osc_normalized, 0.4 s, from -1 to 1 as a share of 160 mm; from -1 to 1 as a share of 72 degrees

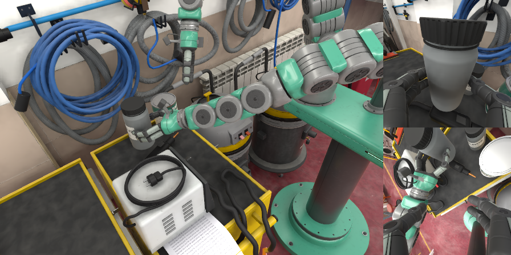R 592 -343 1102, 36 32 -88, -47 -75 -47, 78, tips 0 -48 145, 12 47 146, -12 47 147. L 777 -348 993, 62 -71 -33, -75 -66 0, 69, tips 0 45 145, 12 -43 147, -12 -40 146. Camera 959 299 1546, -37 -65 -67, -83 55 -9

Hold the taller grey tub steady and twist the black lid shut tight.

[0.003, 0.004, 0.000, 0.000, 0.000, 0.000, -0.24, 0.000, 0.000, 0.000, 0.000, 0.000, 0.000, 0.000, 0.000, 0.000, 0.355, -0.286, -0.242, 0.001, -0.001, 0.035, 0.14, 0.000, 0.000, 0.000, 0.000, 0.000, 0.000, 0.000, 0.000, 0.000]
